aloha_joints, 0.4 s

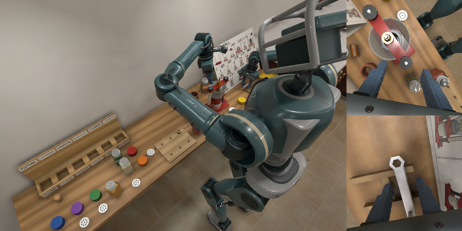R joints 65 75 -89 100 -101 68 -62, 395 -420 24, 0 0 -100, 100 -3 0, 38. L joints 97 9 -85 83 -71 90 -62, 415 -63 265, -19 -18 -97, -67 74 0, 55. Torso joints 413. Base. Camera -94 574 905, 52 -39 -76, -64 -77 -4
[1.691, 0.150, -1.477, 1.445, -1.237, 1.572, -1.081, 0.50, 1.126, 1.317, -1.546, 1.740, -1.762, 1.195, -1.082, 0.34, 0.413, 0.000, 0.000, 0.000]

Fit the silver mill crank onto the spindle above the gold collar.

[1.704, 0.471, -1.468, 1.726, -1.239, 1.534, -0.801, 0.50, 1.122, 1.314, -1.547, 1.736, -1.763, 1.190, -1.082, 0.08, 0.413, 0.000, 0.000, 0.000]
